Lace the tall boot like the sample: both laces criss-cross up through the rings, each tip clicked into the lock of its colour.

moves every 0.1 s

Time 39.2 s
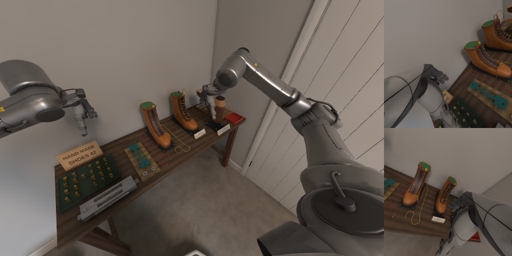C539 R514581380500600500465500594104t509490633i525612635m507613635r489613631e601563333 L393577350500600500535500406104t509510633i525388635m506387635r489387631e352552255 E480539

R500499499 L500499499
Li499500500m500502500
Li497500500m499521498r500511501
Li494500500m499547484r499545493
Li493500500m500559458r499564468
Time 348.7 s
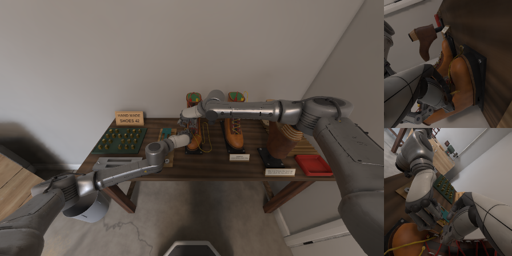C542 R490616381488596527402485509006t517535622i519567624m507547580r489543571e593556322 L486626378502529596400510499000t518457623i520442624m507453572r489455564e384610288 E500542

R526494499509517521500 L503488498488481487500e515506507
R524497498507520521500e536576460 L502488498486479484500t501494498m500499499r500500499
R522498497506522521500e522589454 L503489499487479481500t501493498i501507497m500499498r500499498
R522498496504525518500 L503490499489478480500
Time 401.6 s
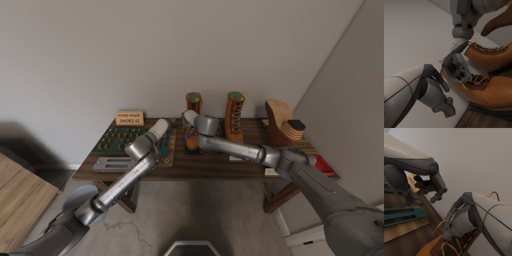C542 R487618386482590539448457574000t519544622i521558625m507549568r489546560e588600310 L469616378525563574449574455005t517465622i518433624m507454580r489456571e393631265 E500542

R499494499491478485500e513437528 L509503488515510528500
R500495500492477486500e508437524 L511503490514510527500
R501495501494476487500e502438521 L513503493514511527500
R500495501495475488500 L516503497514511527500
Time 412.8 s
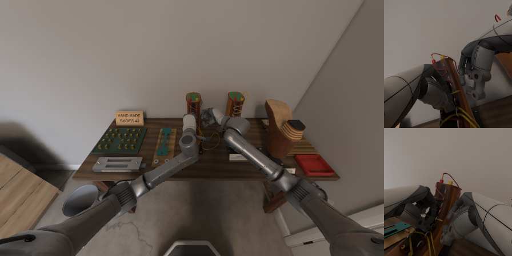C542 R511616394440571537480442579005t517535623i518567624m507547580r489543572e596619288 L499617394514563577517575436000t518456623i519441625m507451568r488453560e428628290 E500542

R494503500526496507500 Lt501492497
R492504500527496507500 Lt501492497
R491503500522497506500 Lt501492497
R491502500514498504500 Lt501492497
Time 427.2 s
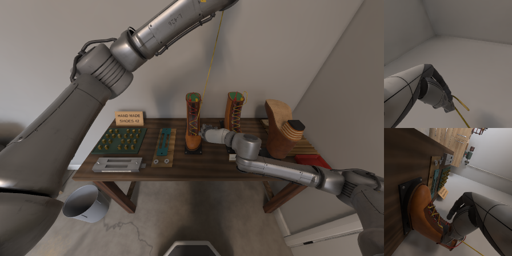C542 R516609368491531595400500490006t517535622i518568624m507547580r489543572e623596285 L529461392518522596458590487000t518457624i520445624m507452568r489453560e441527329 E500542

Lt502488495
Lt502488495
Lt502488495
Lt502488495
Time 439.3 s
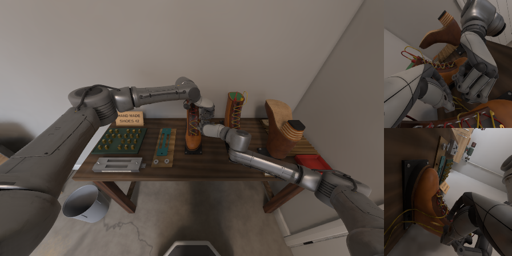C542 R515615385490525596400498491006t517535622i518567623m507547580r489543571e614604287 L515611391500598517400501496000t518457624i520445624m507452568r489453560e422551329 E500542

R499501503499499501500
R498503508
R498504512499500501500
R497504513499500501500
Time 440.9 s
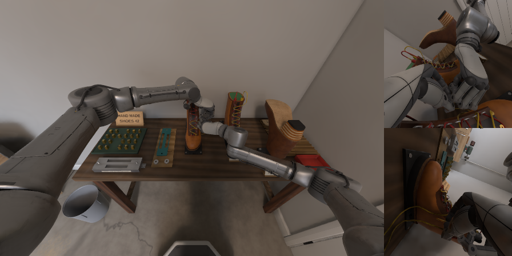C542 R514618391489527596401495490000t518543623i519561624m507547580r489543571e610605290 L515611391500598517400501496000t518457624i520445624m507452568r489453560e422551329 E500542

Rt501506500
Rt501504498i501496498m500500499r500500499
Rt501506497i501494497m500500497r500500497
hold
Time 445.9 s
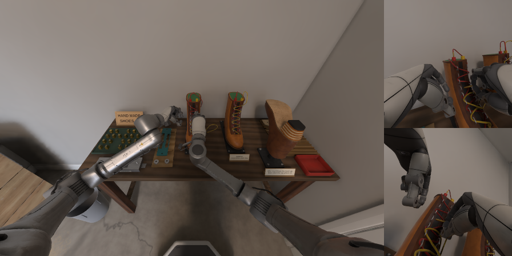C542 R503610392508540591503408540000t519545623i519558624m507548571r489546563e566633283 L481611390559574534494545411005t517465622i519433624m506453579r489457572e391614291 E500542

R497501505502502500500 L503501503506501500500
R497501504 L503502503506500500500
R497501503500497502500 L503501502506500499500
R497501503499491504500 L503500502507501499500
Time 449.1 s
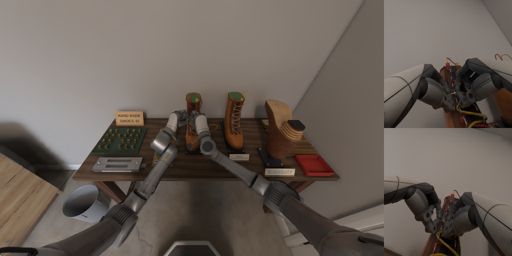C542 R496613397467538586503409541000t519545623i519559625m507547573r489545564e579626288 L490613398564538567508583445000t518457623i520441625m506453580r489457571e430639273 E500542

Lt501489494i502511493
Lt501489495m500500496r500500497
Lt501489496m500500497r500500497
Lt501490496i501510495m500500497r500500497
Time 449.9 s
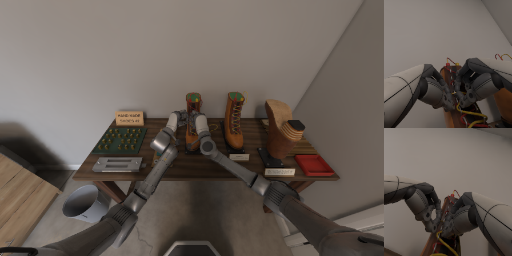C542 R496613397467538586503409541000t519546623i519559625m507547573r489545564e579626288 L490613398564538567508583445000t519455622i520442623m507453573r489456564e430639273 E500542

Lt500496498m500500497
Lm500499497r500499498
Li501503498r500498499
Rt500504498i500496497m500500501
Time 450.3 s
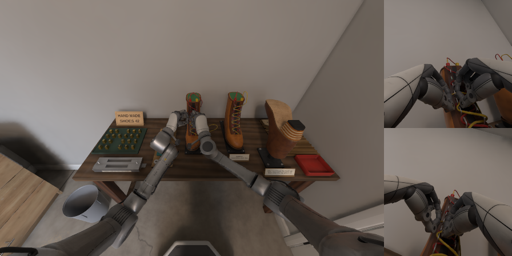C542 R496613397467538586503409541000t519546623i520558625m507547572r489545564e579626288 L490613398564538567508583445000t519456623i519443624m507452569r489455561e430639273 E500542

Rt500498498i500500498m500500502r500500503
Rt499492500i499506499m500501504r500499506
Rt498490500i499507499m500500505r500499506
Rt499490500i499507500m500501504r500499504 L499499499
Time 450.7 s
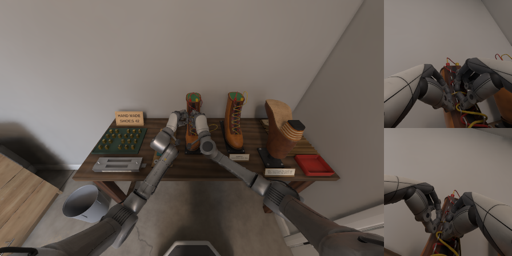C542 R496613397467538586503409541000t518542622i519561624m507548575r489544569e579626289 L490613398564538567508583445000t519456622i520442623m507452569r489454561e430639273 E500542

Rt499492500i499505500
Rt499493500i499504500m500500502
hold
L499499499
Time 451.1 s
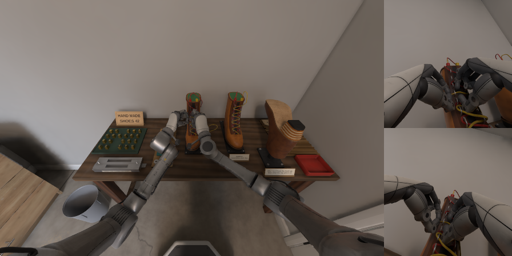C542 R496613397467538586503409541006t517535621i518567623m507548579r489543571e579626289 L490613398564538567508583445000t519456622i520442623m507452569r489454561e430639273 E500542

Rt499500500i500499500m500499501 L498498499
Rt500504500i501496499m500499498r500501498 L495498498
Rt500505499i501495498m500500497r500500497 L492498496500499501500
R500499499m500500496r500500497 L490497494499499502500
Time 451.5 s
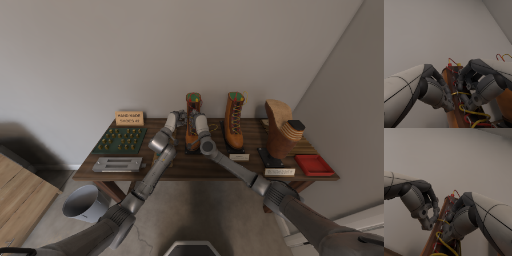C542 R496613397467538586503409541001t518538621i519563622m507547577r489544569e579626288 L487613397563539567508583445000t519456622i520442623m507452569r489454561e428639272 E500542

R500498498t500503500i500497500m500500497r500500497 L488496493498498503500
R500496495t500501500i500499501m500500497r500500497 L487496493498498503500
R501494490i500501501m500500497r500500497 L487496493498498503500
R498493487498500499500t500500501i500501501r500501498e503502497 L486496493498498504500t501494498
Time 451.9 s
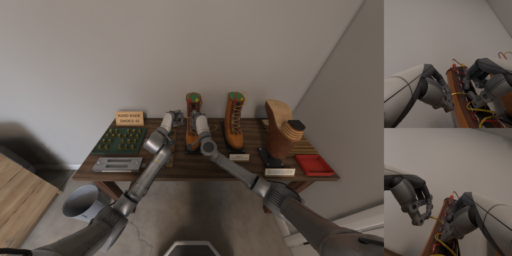C542 R497612394467538586503409542000t518540621i519562622m507547573r489544565e580627287 L482612394560544567505582442000t519456622i520442623m507452569r489454561e422639271 E500542

R493491487495499497500t499495502i499505502m500500503r500500506e500501499 L484496493497497505500
R486491489491497496500 L483495493496496506500
R480492493488496495500i499503501 L482494492495495507500
R480495497490496495500t500499500m500500502 L484494492495495507500
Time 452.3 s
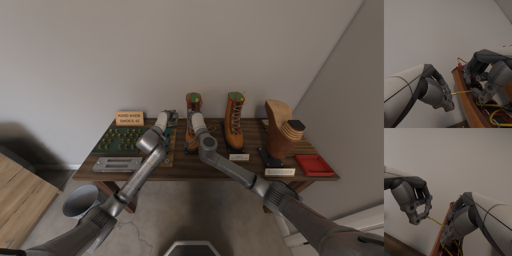C542 R490609390466552578495416554005t517535623i518566624m507547576r489544572e579626289 L474610391550553568502578438000t519455623i520442624m507452569r489454561e412637270 E500542

R485498499494498496500m500500502 L489496494497496505500t500494497i500505498
R492499500m500500502 L495497497498498503500i500504498
Rm500500502
R500499499m500500502 L500498499t501495497
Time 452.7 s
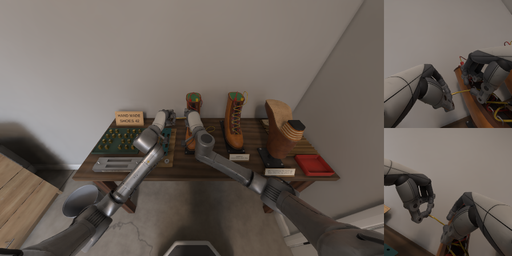C542 R487609391467556576493418557005t517535622i518566624m507547579r489544572e577624292 L472610390547557568501576435000t519455622i519442624m507452568r489454561e408635270 E500542

hold
hold
R499502503
R497504507499499500500
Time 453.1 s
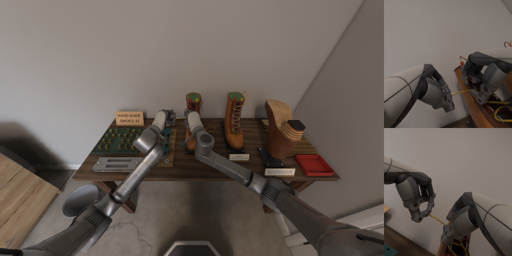C542 R486610392467556576493418557005t517535622i518566624m507547580r489544572e576624292 L471610391547557568501576435000t519456622i519442623m507452568r489454561e408635271 E500542

R496505509
R497505508
R499503504
hold
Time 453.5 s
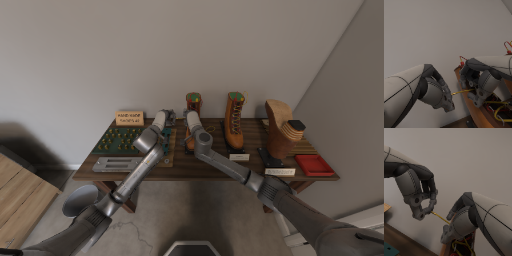C542 R485612394466556575492418557005t517535622i518566624m507547580r489544572e574624293 L471610390547557568501576435000t519456622i519442623m507452568r489454561e408635270 E500542

hold
R500499499t500502500i500498500
Rt501505500i501495500
Rt501505500i501494500
Rt501505500i501494500
Rt501505500i500494500
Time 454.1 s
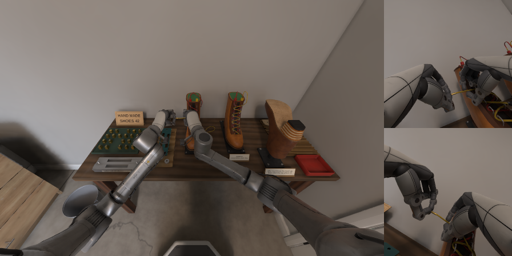C542 R485612395466556575492418557000t518540623i519561624m507547580r489544572e574624293 L471610390547557568501576435000t519456622i519442623m507452568r489454561e408635270 E500542

Rt501505500i500494500
Rt501506500i501494499
Rt501507499i501494498
R501499499t501505498i501496498
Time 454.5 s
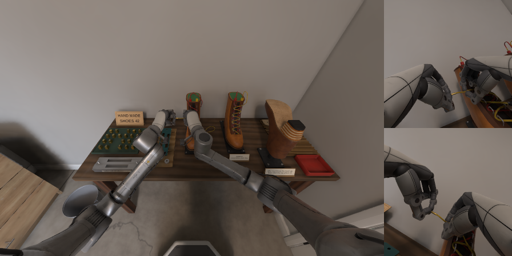C542 R485612395466556575492418557000t518543624i519559626m507547580r489544572e574624293 L471610390547557568501576435000t519456622i519442623m507452568r489454561e408635270 E500542

R504499500t501508497i501492496m500500498r500500498 Lt500494497i500503499
R506500501t501509496i502490495m500500496r500500497
R505500501r500500497
Rm500500497r500500497 Lt500493497i501505498
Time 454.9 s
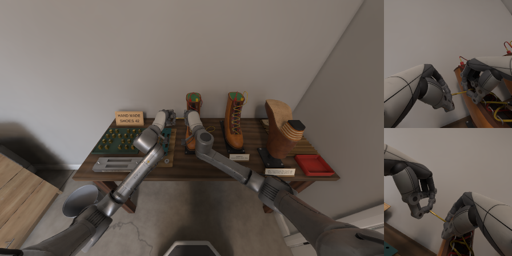C542 R486612395466556575492418557000t518543623i520557625m507547576r489544569e575624293 L472610391547557568501576435000t519455622i519441624m507452568r489454561e408635270 E500542

Rm500500497r500500497 Lt500492496i501507497r500500499
Rt501508497m500500497r500500497 Lt500491496i501508496
Rt501508497m500500497r500500497 Lt500493497i501507497
Rt501508497m500500497r500501497 Lt500497499i500502499r500500501
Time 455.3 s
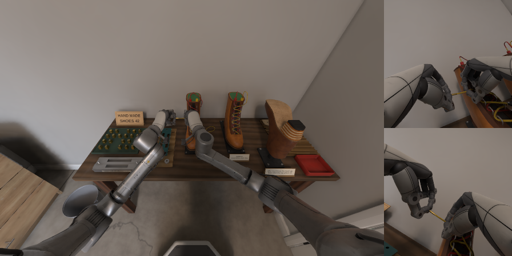C542 R486612395466556575492418557000t518544623i520557625m507547572r489544565e575624293 L472610391547557568501576435000t519455622i519442624m507452568r489454560e408635271 E500542

Rt501508497m500500497r500501497 Lt500501500i500499500r500500501
Rt501508497m500500497r500501497
Rt501508497m500501497r500501497 Lt500502500i500498500
Rt501508497 Lt499505500i499496500m500500502r500502504
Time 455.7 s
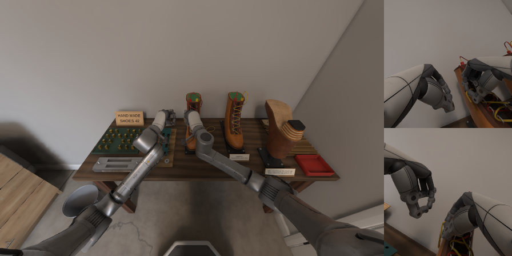C542 R487613395466556575492418557000t518544623i520557625m507548569r489545561e575624293 L471610390547557568501576435000t518457622i519440624m507452568r489454561e408635270 E500542

Rt501508497r500501499 Lt499508500i499493499m500501508r500501506
Rt501508497m500501499r500501499 Lm500500506r500501506
Rt501508497 Lm500500503r500501506
Rt501508497 Li500499500m500500502
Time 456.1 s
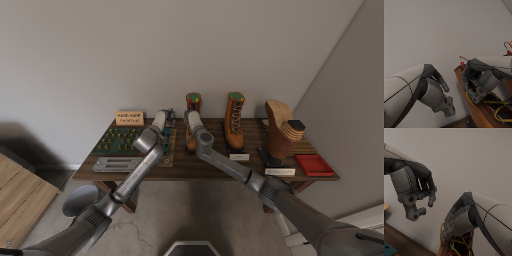C542 R487613395466556575492418557000t518544623i520557625m507549568r489546560e575624293 L471610390547557568501576435005t517464622i518434623m507452575r489455568e408635270 E500542

Rt501508497 L500499498m500500502r500501503
R501498498t501508497 L497498497
R501498497500500499500t501508497 L493496496500500502500m500500502
R500497495497502494500t501508497e503491510 L491495494499499508500m500500502
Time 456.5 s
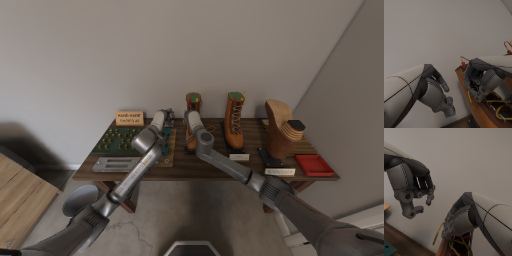C542 R487612395467557575491419558000t518544623i520557625m507549567r489546560e575624293 L469609389545558568499576435005t517464622i518433623m507453577r489456571e406635270 E500542

R497496492494504487500t501508497e503483518 L493494491498498515500m500500502e469481512
R496495492491500481500t501508497e508473526 L499496489500500523500m500500502e465474518
R496495493489494478500t501508497e513463531 L505498489503504529500m500500502e466470521
R497496494487489477500t501508497e517454534 L509500490505508530500
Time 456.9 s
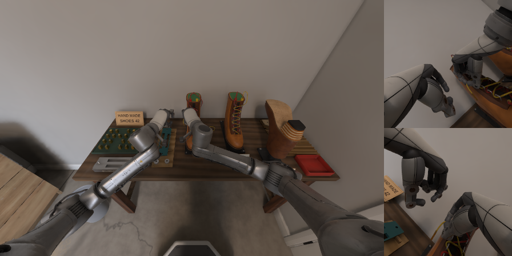C542 R486612392483573566468433567000t518544623i520557625m507549567r489546560e579613302 L469609385523569569471572437005t517464622i518433624m507453579r489456571e393625276 E500542

R498495496486486478500t501508497e517446535 L510500490506510530500
R499494498485484480500t501508497e516441533 L509500489506512529500m500500501
R499494500484482483500t501508497e513438530 L509500489505513527500
R500495501484480484500t501508497e510436527 L510501491506514525500
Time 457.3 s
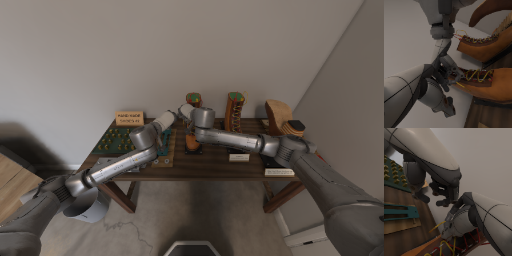C542 R486611391493587549439457567000t518544623i520557625m507549567r489546560e586590316 L471610382507569572438560450005t517464622i518433624m507453580r489456571e381610285 E500542

R501495502485478485500t501508497e506434523 L511501493507515524500
R502495502487477487500t501508497e503435518 L514501497509515524500
R503494502489476489500t501508497e497437515 L517501499511515523500
R504495502491474491500t501508497e492445512 L519503500513515523500
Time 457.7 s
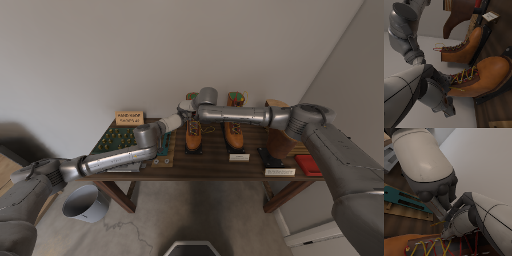C542 R487610391499596529411487543000t518544623i520557625m507549567r489546560e588563324 L477610381500557582409534476005t517464622i518433624m507453580r489456571e377596294 E500542

R504494501492474493500t501508497e489457508 L519504500516515522500
R504495500494475497500t501508497 L518504499519517521500
R503495499495477499500t501508497 L517504498519517519500
R501497498495482497500t501508497 L513503499513512515500
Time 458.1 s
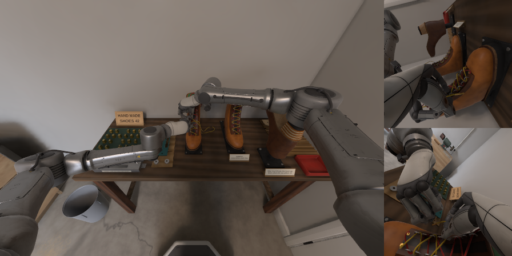C542 R488609391496598520401494510000t518544623i520557625m507549567r489546560e584550326 L485611381506534594400507504005t517464622i518433624m507453580r489456571e379591298 E500542

R500498498496488495500t501508497 L509501500507507511500
R499498498498494496500t501508497 L504499500
R500499498t501508497 L502499499
Rt501508497 L501499498500500500500
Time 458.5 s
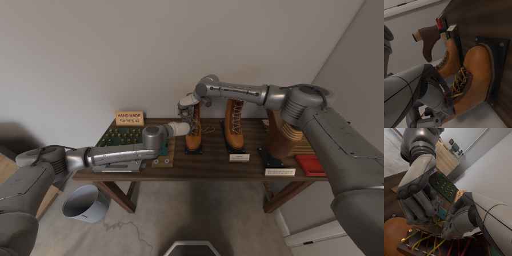C542 R488609391499598518400498502000t518544623i520557625m507549567r489546560e580549327 L487612382507531595400500508005t517464622i518433624m507453580r489456571e380588301 E500542

Rt501508497
Rt501508497
Rt501508497
Rt501508497
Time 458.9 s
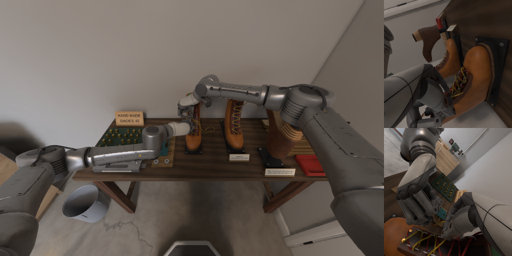C542 R488609391499598518400498502000t518544623i520557625m507549567r489546560e580550327 L487612382507531595400500507005t517464622i518433624m507453580r489456571e380588301 E500542

Rt501508497 L501499499
Rt501508497 L502500502503500501500
Rt501508497 L504503507506500502500
Rt501508497 L505504510507500502500
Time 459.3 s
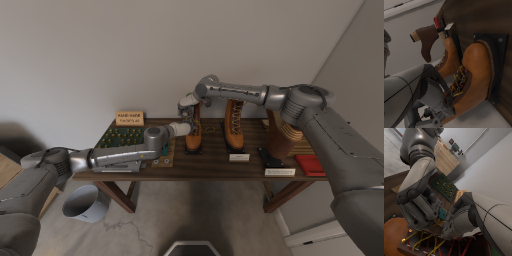C542 R488609391499598518400498502000t518544623i520557625m507549567r489546560e580550327 L488612384507526596400498507005t517464622i518433624m507453580r489456571e381591301 E500542

Rt501508497 L504504512505500501500
Rt501508497 L502503510503500501500
Rt501508497 L502501507
Rt501508497
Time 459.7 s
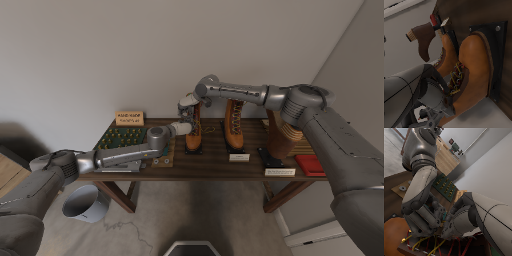C542 R488609391499598518400498502000t518544623i520557625m507549567r489546560e580550327 L489614388506522597400496507005t517464622i518433624m507453580r489456571e384594301 E500542

Rt501508497
Rt501508497 L500499499
Rt501508497 Lt500496500i500504500
Rt501508497
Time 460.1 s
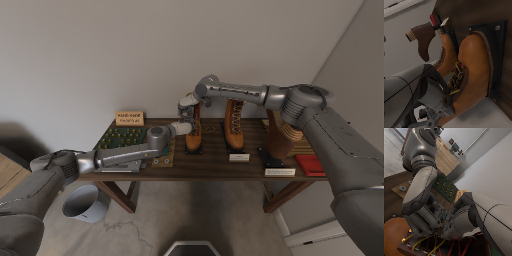C542 R488609391499598518400498502000t518544623i520557625m507549567r489546560e580550327 L488614388506522597400496507003t517463622i518435624m507453580r489456571e385595301 E500542

Rt501508497 Lt501496500i501505500
Rt501508497 Lt501495500i501505500
Rt501508497 Li501505500
Rt501508497 Lt501495500i500505500
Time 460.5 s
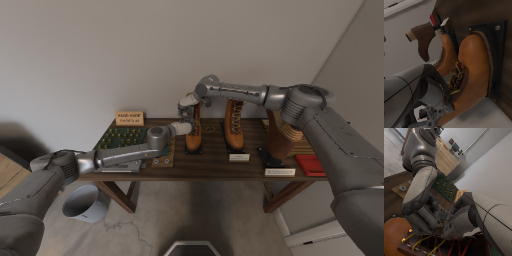C542 R488609391499598518400498502000t518544623i520557625m507549567r489546560e580550327 L488614388506522597400496507000t518458622i520440624m507453580r489456571e385595301 E500542

Rt501508497 Lt501495500i500505500
Rt501508497 Lt501495500i500505499
Rt501508497 Lt501494500i501506499
Rt501508497 Lt501498499i501504499
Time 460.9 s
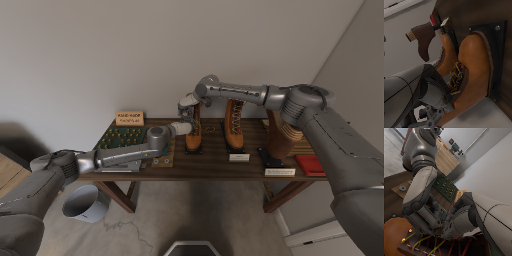C542 R488609391499598518400498502000t518544623i520557625m507549567r489546560e580550327 L488614388506522597400496507000t518457624i519441625m507453580r489456571e385595301 E500542

Rt501508497 Lt501494497i501506497m500500499
Rt501508497 Lt501493497i501507496m500500497r500500497
Rt501508497
Rt501508497 Li501506497m500500496r500500497
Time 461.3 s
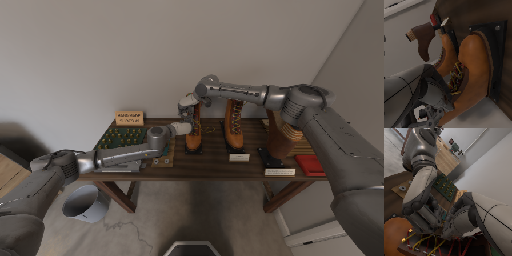C542 R488609391499598518400498502000t518544623i520557625m507549567r489546560e580550327 L488614388506522597400496507000t518456623i519442625m507453578r489456568e385595301 E500542

Rt501508497 Lm500500497r500499497
Rt501508497 Lm500500497
Rt501508497
Rt501508497
Rt501508497
Rt501508497 L501499499
Rt501508497
Rt501508497
Rt501508497 L501499499
Rt501508497
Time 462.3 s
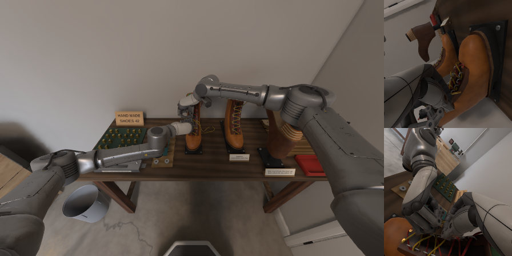C542 R488609391499598518400498502000t518544623i520557625m507549567r489546560e580550327 L489614388506522597400496507000t519456623i519442625m507453574r489455566e385595301 E500542

Rt501507497i501492496m500500501
Rt500503498i500497497m500499504r500499503
Rt499495499i499505498m500498508r500499507
Rt499492499i499509499m500499507r500499508
Rt499491500i499509500r500499506
